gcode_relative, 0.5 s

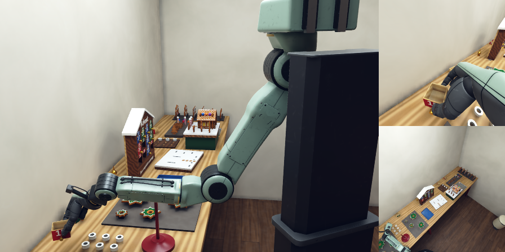R 379 663 972, 1 57 -82, 100 -1 0, 32, tips 20 21 148, 20 90 150, 8 54 76, -14 52 67. Base. Camera -721 576 1611, 91 -31 -28, -33 -94 -2

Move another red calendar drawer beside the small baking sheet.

G91 G1 X49.3 Y-52.3 Z81.8 A0.0 B-0.1 C5.4 S17.3
